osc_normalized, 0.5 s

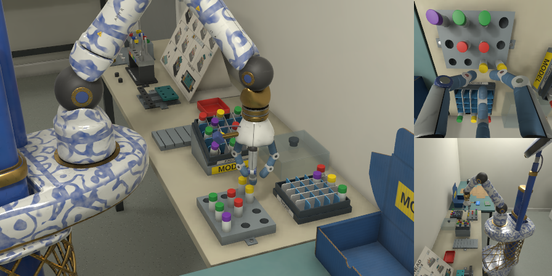R 330 -311 99, 0 0 -100, 72 70 0, 29, tips 0 -22 147, 20 11 147, -20 11 147. Base. Camera -450 -1193 818, 52 71 -47, 80 -60 -2

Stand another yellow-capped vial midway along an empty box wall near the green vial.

[-0.041, 0.014, -0.172, -0.006, -0.013, 0.007, 0.60, 0.000, 0.000, 0.000, 0.000, 0.000, 0.000, 0.000, 0.000, 0.000, 0.000, 0.000, 0.000]
